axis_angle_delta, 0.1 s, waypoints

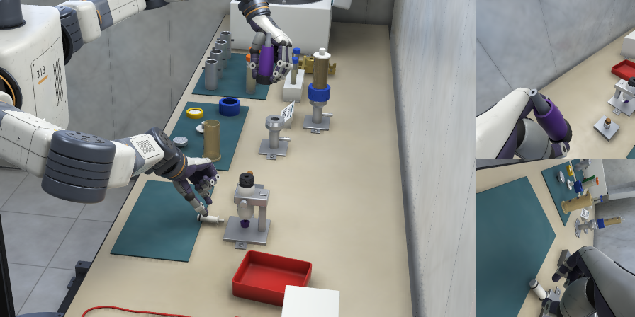R 461 -27 45, 50 0 -87, 0 100 1, 17, tips 15 25 124, 15 69 126, 7 44 74, -10 40 66, -21 39 60. L 550 255 237, -13 -39 -91, -94 34 -1, 31, tips 15 -23 124, 23 -70 125, 6 -70 125, -10 -43 55, -22 -42 50. Camera 712 -1379 897, -12 87 -47, 99 15 2

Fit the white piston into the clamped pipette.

right position: 0.0 0.0 -0.1; rotation: -0.62 0.72 -0.32 0.4; gripper: 1.7; thumb: 0.0 0.0 0.0; index: 0.0 0.0 0.0; middle: 0.0 0.0 0.0; ring: 0.0 0.0 0.0; little: 0.0 0.0 -0.1
left position: 0.0 0.0 0.0; rotation: 0.62 -0.13 0.78 0.4; gripper: 1.6; thumb: 0.2 -3.3 -1.2; index: -0.2 1.6 -0.5; middle: 0.0 1.5 -0.6; ring: 0.0 0.1 0.0; little: 0.0 0.0 0.0
